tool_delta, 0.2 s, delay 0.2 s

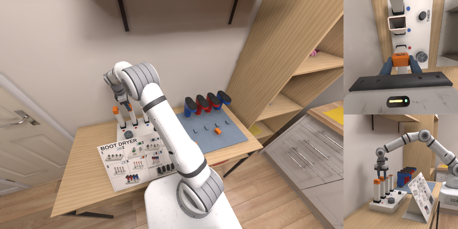R -297 552 592, 13 99 5, 30 1 -95, 45. Base. Head -17 47. Camera 793, 0 73 68, 100 0 0

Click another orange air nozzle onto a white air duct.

R500500501500500500513 B500500500
